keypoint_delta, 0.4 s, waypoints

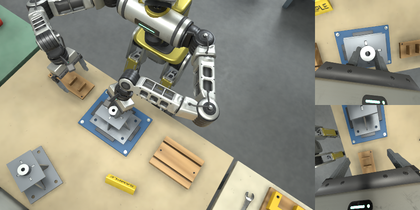R -250 931 474, 25 95 -17, -55 0 -84, 110. L -93 979 357, -31 93 -22, -58 0 82, 40. Base. Camera 1981, 8 93 37, 100 -9 0

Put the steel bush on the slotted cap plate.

L500501499486499521514500482 B500500500
